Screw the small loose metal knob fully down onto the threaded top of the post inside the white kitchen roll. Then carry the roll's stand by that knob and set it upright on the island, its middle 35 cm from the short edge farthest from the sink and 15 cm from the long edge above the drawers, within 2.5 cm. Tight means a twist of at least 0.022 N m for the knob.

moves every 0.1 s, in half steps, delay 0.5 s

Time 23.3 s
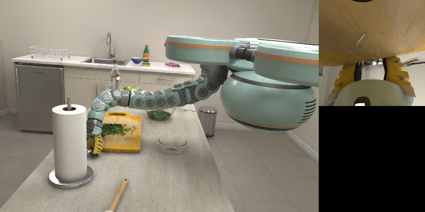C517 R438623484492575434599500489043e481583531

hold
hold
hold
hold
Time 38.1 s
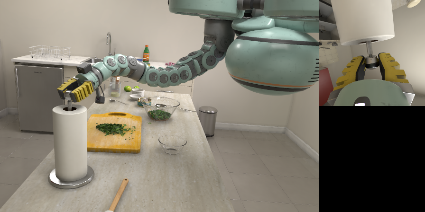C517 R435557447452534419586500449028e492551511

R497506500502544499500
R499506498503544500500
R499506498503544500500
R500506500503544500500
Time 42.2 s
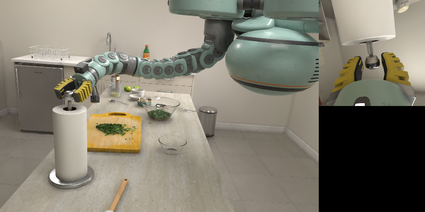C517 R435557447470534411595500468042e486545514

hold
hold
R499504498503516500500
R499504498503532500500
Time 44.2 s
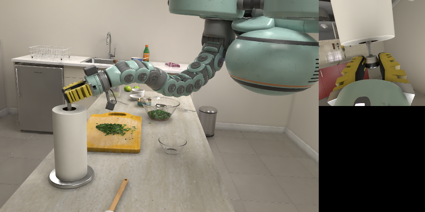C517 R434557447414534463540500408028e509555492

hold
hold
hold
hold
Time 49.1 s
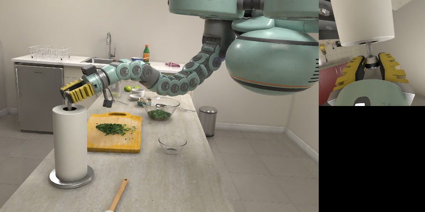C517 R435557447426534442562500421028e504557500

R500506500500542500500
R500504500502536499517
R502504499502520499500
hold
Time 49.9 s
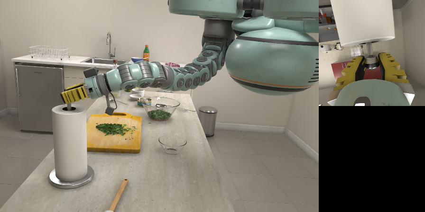C517 R434557447406534491509499400028e513546479

R500502500500482500500
R500500503500468500500
R500498503500458500500
R499500498500456500500
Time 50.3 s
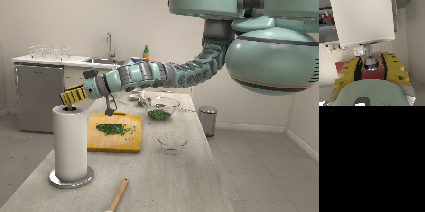C517 R434557447406534494506500400043e514545478

R499502498500458500500
R499502498498458501500
R498500501498458501500
R498500501499456498500
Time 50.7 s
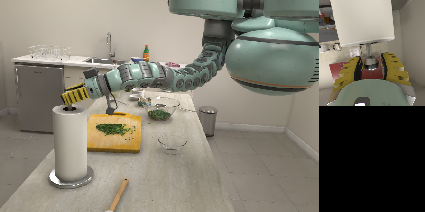C517 R434558447408535484517500402043e513550483

R500498500499456498500
R501498502500458500500
R500500500500458500500
R500500500500456500500
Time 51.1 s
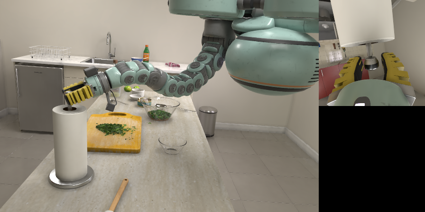C517 R435558447416534457545500411043e508556494

R498500501500456500500
R503498500500456500500
R503500500499458498500e451462532
R501498502500462500500
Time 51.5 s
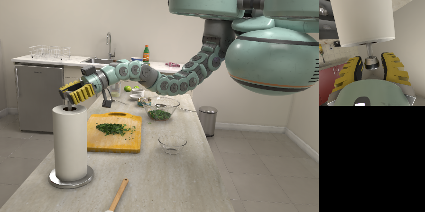C517 R434558447432534435569500428043e501557503

R500498500500478500500
R500498500500490500500
hold
R498500501500500500460
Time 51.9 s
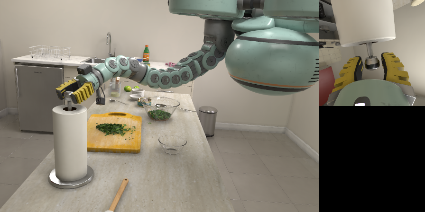C517 R435558447455535418588500452043e492552511

R498498501500500500460
R500500500500500500460
hold
hold
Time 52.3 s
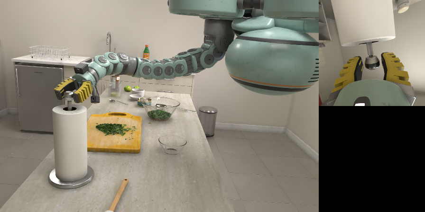C517 R435558447470534411595500468043e486545514

R500500500500500500460
R500500500
hold
hold
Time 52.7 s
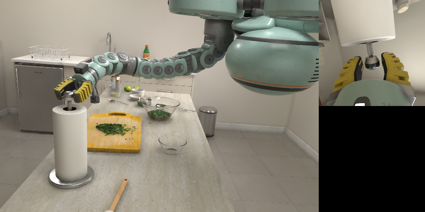C517 R434557447470534411595500468043e486545514

hold
hold
R499502498501516502500
R499502498500532500500
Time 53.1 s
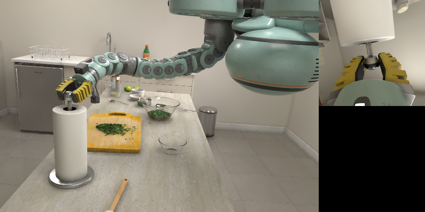C517 R435557447470534411595500468030e486545514

R499504498500540500500
R499504498500542500500
R499504498500544500500
R499504498500544500500
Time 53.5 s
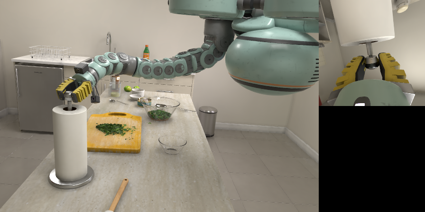C517 R435557447470534411595500468028e486545514

R499504498502542499500
R499506498502542499500
R499506498500542500500
R499506498500542500500
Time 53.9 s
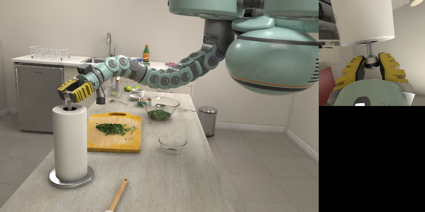C517 R435557447449534421584500446028e495554509

R499506498503544500500
R499506498503544500500
R500506500502544499500
R500506500502542499500
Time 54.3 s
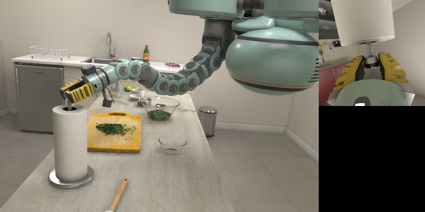C517 R435557447428534439565500424028e503557501

R500506500503542500500
R500506500502540499517
R503506500500528500500
R503504500
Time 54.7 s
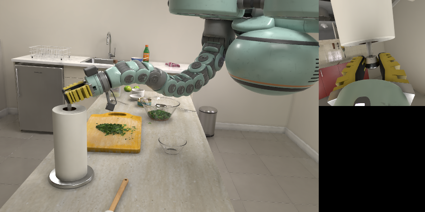C517 R434557447414534463539500408028e509555492

R502504499
R500504497502500499500
hold
hold
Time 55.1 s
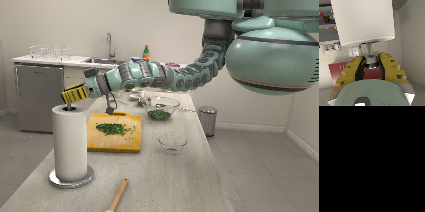C517 R434557447407534489512500401028e514547480

R498502501500490500500
R498502501500474500500
R498502501500462500500
R498500501500456500500
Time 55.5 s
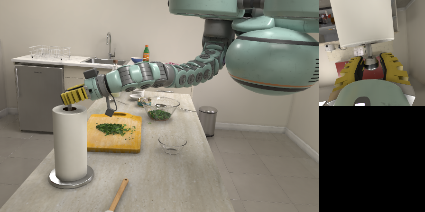C517 R435558447406534494506500400041e514544478

R500500497500456500500
R500500500500456500500
R500502500500458500500
R498498501498458501500
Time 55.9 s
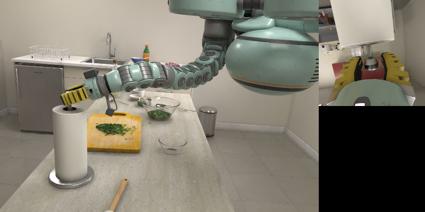C517 R434558447407535487514500401043e514548481

R499500498497456500500
R498498501499456498500
R498498501500458500500
R502498499500458500500
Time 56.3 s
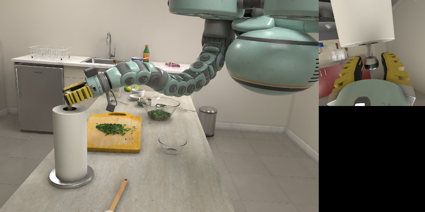C517 R435558447415535460542500409043e508555493

R502500499500456500500
R500498500500456500500
R500498500498458501500
R501500502499460498500
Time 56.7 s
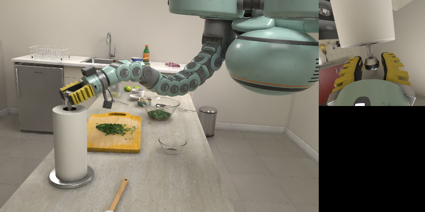C517 R434558447430535437567500426043e502557502

R501500502499468498500
R500498503
hold
hold
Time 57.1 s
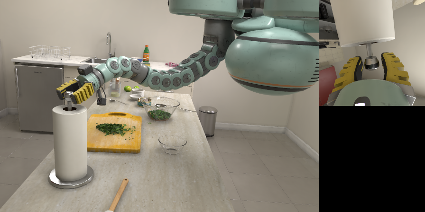C517 R434558447451535420586500448043e493553509

R500500500500500500460
R500500500500500500460
R500500500500500500460
hold
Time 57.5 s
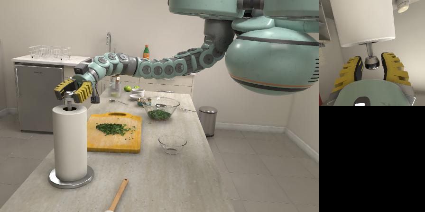C517 R434558447469534411595500468043e486545515

hold
R500500500500500500463
hold
hold
R499502498503508500500
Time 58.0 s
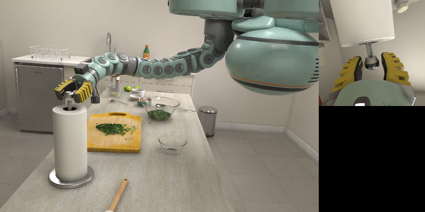C517 R435558447470534411595500468043e486545515

R499504498503522500500
R499504498501536502500
R499504498500542500500
R499506498500544500500
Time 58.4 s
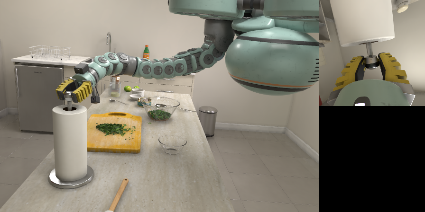C517 R435557447470534411595500468029e486545515

R499506498500542500500
R499506498500542500500
R499506498502542499500
R499506498502544499500
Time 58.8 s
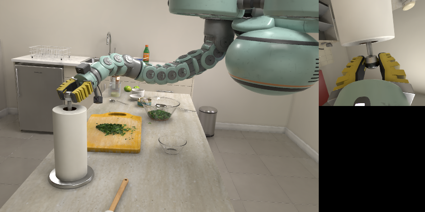C517 R435557447458535416590500456028e491551512

R499506498500544500500
R499506498501542502500
R499506498503542500500
R499506498502544499500
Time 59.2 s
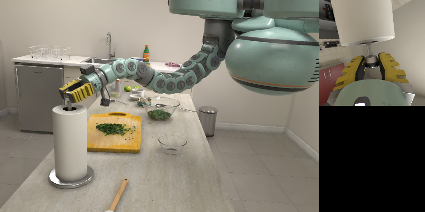C517 R435557447436534432573500431028e500556504

R500508500502544499500
R500508500502542499500
R500508500502542499500
R500506500502536499518
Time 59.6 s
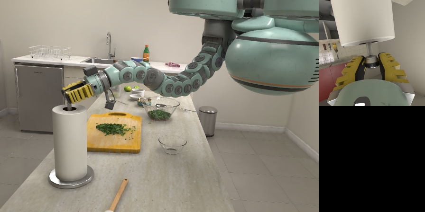C517 R435557447418534453550500413028e507557496

R503506500502520499500
hold
R500506500500502500500
hold
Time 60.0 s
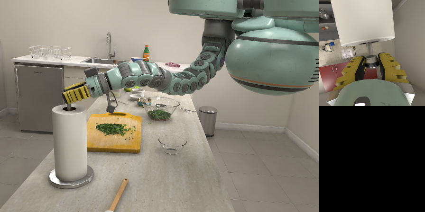C517 R434557447408534479522499403028e512551485

hold
R500502500502494499500
R498502501502480499500
R498502501500468500500
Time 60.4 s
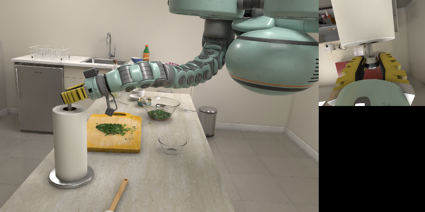C517 R435558447406535494506500400033e514545478

R498498501498460501500
R500498500498456501500
R498500501500456500500
R500502500500458500500
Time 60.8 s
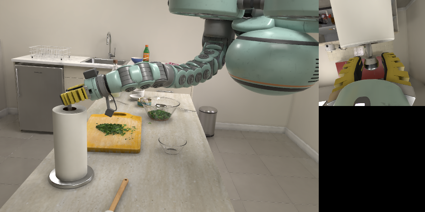C517 R435558447406534493507500400044e514545478

R500500497500458500500
R500502500500458500500
R500500500499456498500
R500500500499456498500
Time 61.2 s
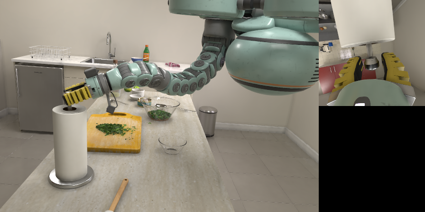C517 R434558447411534470532500405044e510554489

R500498500498456501500
R500498500498456501500
R500500500500458500500
R500500500502458499500
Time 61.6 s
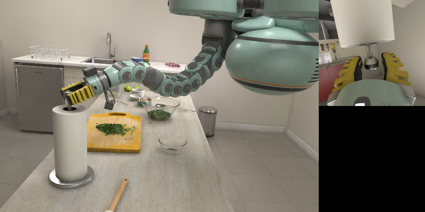C517 R435558447423534446558501418044e505557498

R503502500502458499500
R501498502500462500500e454454526
R500498503499476498500
hold
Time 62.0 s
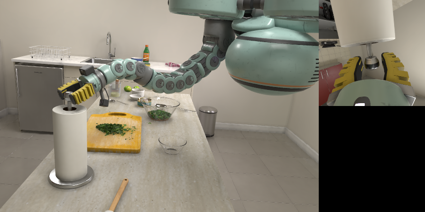C517 R434558447443534425579500439044e497555507

R503500500
R503500497500500500460
R502500499500500500460
R500500500500500500460
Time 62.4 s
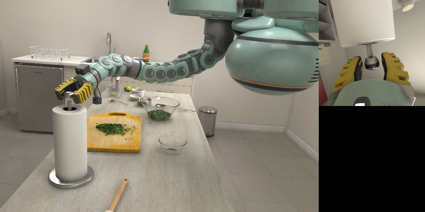C517 R435558447466535413593501464044e488547513

hold
R498500501501500502460
R500500500501500502464
hold
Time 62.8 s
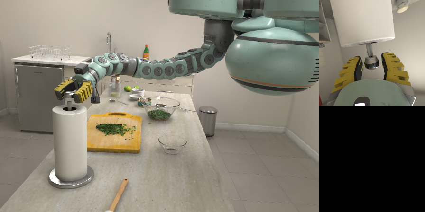C517 R435558447469534411595500467044e486546514

hold
R499502498
hold
hold
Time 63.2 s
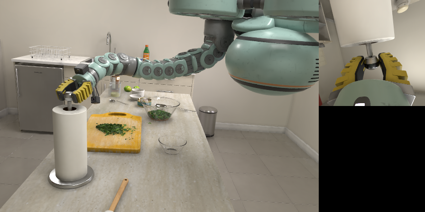C517 R435558447469534411595500468031e486546514

R500504497500514500500
R499504498500530500500
R499504498500542500500
R499504498500544500500
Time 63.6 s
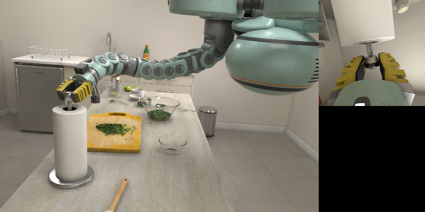C517 R435558447469534411595500467028e486546514

R499504498500542500500
R499506498500542500500
R499506498500542500500
R499506498502544499500
